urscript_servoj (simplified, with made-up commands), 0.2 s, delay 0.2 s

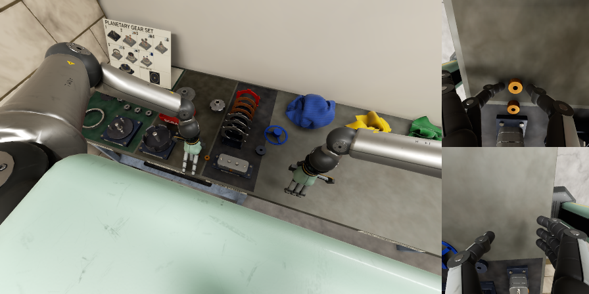R joints 80 41 -117 110 -61 -18 -23, 413 -200 934, 0 0 -100, -100 0 0, 73, tips 0 -46 145, 23 45 147, 0 45 147, -23 45 147. L joints 78 43 -125 103 -49 -18 -33, 417 247 879, 1 -1 -100, 100 1 1, 36, tips 0 27 145, 23 -102 129, 0 -26 146, -23 -103 129. Torso joints 928. Base. Head 19 62. Camera 116 21 1636, 44 15 -88, 33 -95 0
right: servoj([1.3993, 0.7080, -2.0351, 1.9245, -1.0593, -0.3172, -0.4098])
right: rq_move(107)
right: set_thumb([0.000, -0.046, 0.145])
right: set_index([0.023, 0.045, 0.147])
right: set_middle([0.000, 0.045, 0.147])
right: set_ring([-0.023, 0.045, 0.147])
left: servoj([1.3661, 0.7531, -2.1743, 1.8024, -0.8508, -0.3113, -0.5809])
left: rq_move(183)
left: set_thumb([0.000, 0.027, 0.145])
left: set_index([0.023, -0.102, 0.129])
left: set_middle([0.000, -0.026, 0.146])
left: set_ring([-0.023, -0.103, 0.129])
set_torso([0.928])
set_base([0.000, 0.000, 0.0000])
set_head([0.3315, 1.0828])

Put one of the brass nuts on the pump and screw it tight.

right: servoj([1.3996, 0.7053, -2.0337, 1.9226, -1.0605, -0.3158, -0.4087])
right: rq_move(105)
right: set_thumb([0.000, -0.047, 0.145])
left: servoj([1.3664, 0.7527, -2.1739, 1.8029, -0.8517, -0.3112, -0.5797])
left: rq_move(189)
left: set_thumb([0.000, 0.024, 0.145])
left: set_middle([0.000, -0.024, 0.146])
set_base([0.000, 0.000, 0.0001])
